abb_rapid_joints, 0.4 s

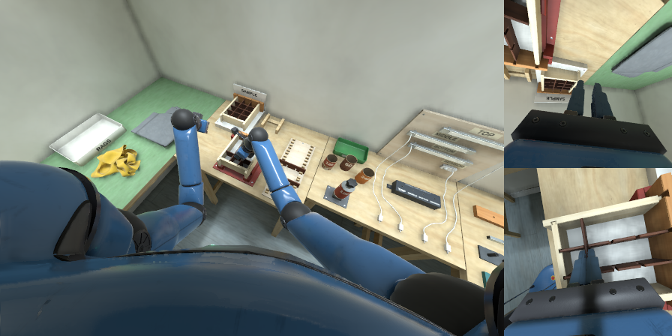R joints -32 31 74 18 -83 142, 564 172 85, 15 45 -88, 95 -31 0, 4. L joints 14 17 116 0 -93 -17, 609 344 209, 63 15 -76, 0 98 19, 18. Torso joints 728. Base. Camera 97 13 771, 51 10 -85, 19 -98 0
T_ROB_R: MoveAbsJ [-32.4,31.1,74.4,17.8,-83.3,141.7], vmax, fine, tool0;
T_ROB_R: g_MoveTo 3.8;
T_ROB_L: MoveAbsJ [13.8,17.5,115.8,0.3,-93.1,-17.2], vmax, fine, tool0;
T_ROB_L: g_MoveTo 18.1;
Set_torso [728.1];
Set_base [0.0,0.0,0.0];

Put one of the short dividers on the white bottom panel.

T_ROB_R: MoveAbsJ [-32.4,31.1,73.6,17.8,-82.5,141.4], vmax, fine, tool0;
T_ROB_R: g_MoveTo 17.8;
Set_base [0.1,0.0,0.0];
